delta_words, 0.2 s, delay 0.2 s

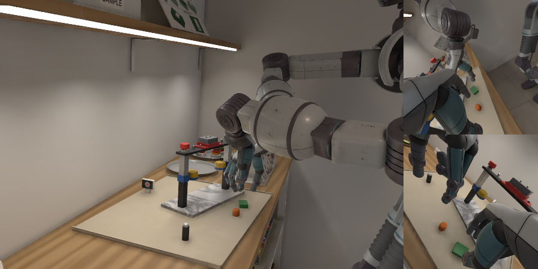R 171 426 1280, 1 100 0, -100 1 -1, 42, tips 21 27 153, 34 89 155, 9 89 155. L 144 357 1128, -1 100 0, -23 0 -97, 46, tips 22 -13 153, 22 -103 155, 9 -54 92. Base. Camera 1327, 1 19 98, 100 -5 0

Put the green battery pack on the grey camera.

R down 16 tipaway 0 close 1t500500500i500500500m500500500 L right 0 tipaway 0 close 1t500500500i500499500m500500500 B500500500
